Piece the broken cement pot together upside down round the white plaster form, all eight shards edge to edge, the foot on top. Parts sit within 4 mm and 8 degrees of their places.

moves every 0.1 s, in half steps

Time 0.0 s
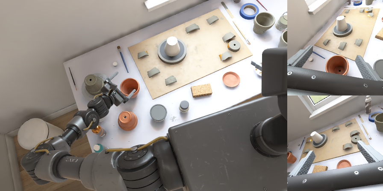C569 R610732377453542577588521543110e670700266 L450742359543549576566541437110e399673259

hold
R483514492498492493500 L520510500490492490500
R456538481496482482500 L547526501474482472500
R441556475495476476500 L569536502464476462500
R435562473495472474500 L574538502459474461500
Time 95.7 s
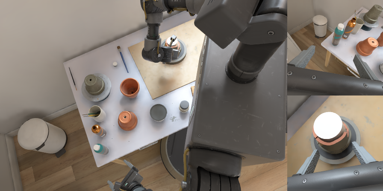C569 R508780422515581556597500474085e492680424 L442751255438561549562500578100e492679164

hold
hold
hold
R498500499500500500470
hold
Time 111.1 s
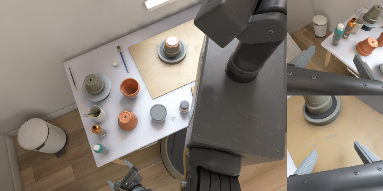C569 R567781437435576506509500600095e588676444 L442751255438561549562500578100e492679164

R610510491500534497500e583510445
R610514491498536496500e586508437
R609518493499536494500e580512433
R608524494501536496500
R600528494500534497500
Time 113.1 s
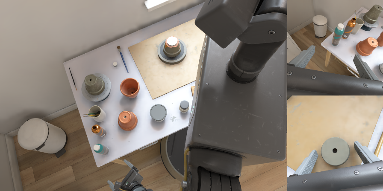C569 R604796436447579532551500586095e611689415 L442751255438561549562500578100e492679164

R501500498500500500460
R501500498500500500460
R500500500500500500460
R500500500500500500460
R500500500500500500490
R500500500500500500490
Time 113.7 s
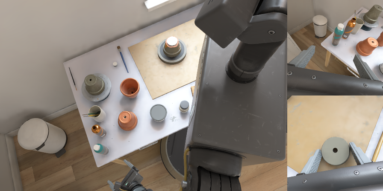C569 R604796436447579532551500586073e611689415 L442751255438561549562500578100e492679164

R500500500500500500490
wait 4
R497470500
R492440501500498500500
R473422502500494500500
R451418498499490502500
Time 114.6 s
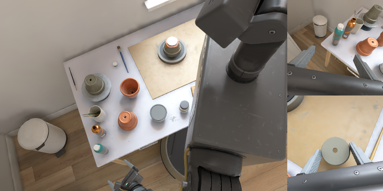C569 R600784436447579531549499587073e610680425 L442751255438561549562500578100e492679164

R436416498499488502500
R426418498499486502500e460426575
R417422497499484502500
R410432496499482502500
R402442496500482500500
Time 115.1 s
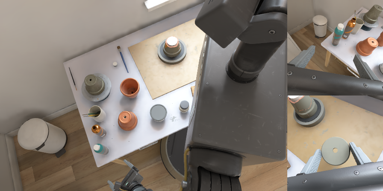C569 R580765435444579523538499593072e598662445 L442751255438561549562500578100e492678164

R398452498500482500500
R394458497499480502500
R391464497499480502500
R392472496498480499500
R390478496498480499500
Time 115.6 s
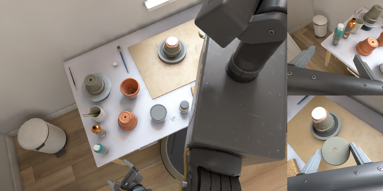C569 R555756435442580515523499597072e584650455 L442751255438561549562500578100e492678164

R390486496498478499500
R390490496500478500500
R390498496498480499500
R390504496498480499500
R393514498500480497500
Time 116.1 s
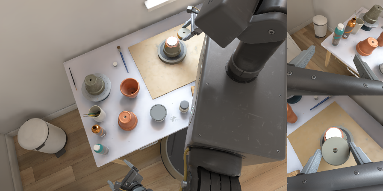C569 R523755433441580502503500600072e575643459 L442751255438561549562500578100e492678164

R400522499502482497500
R428538498507486498500
R460548497508492499500
R487534497
R497510500503500500500
